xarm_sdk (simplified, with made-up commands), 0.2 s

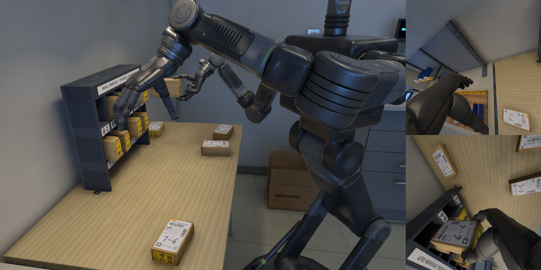R 340 -538 1111, 100 8 -1, -1 0 -100, 73, tips 15 3 125, 23 92 126, 7 92 125, -10 43 56, -22 42 51. L 566 93 1203, 0 0 -100, -100 0 0, 96, tips 15 12 123, 21 -106 124, 4 -106 125, -13 -107 122, -28 -104 102. Base. Camera 641 686 1412, -30 -87 -40, -94 33 -3
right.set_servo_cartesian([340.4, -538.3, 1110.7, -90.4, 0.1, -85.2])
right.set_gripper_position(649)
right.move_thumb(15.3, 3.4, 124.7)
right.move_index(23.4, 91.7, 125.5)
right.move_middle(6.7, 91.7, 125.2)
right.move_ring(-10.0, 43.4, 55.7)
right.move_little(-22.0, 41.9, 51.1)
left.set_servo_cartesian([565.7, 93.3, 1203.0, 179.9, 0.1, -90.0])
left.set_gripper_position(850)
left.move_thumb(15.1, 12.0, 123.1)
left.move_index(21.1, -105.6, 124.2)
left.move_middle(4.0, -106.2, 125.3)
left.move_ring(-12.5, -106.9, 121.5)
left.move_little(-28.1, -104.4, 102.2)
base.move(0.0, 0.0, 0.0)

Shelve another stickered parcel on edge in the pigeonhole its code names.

right.set_servo_cartesian([359.8, -549.0, 1111.4, -90.4, -0.2, -85.9])
right.set_gripper_position(520)
right.move_thumb(14.9, 24.4, 123.7)
right.move_index(22.7, 80.3, 125.8)
right.move_middle(6.1, 80.1, 124.3)
right.move_ring(-10.1, 43.7, 55.5)
right.move_little(-21.6, 41.9, 51.2)
left.move_thumb(15.0, 12.0, 123.1)
base.move(0.0, 0.2, 0.0)
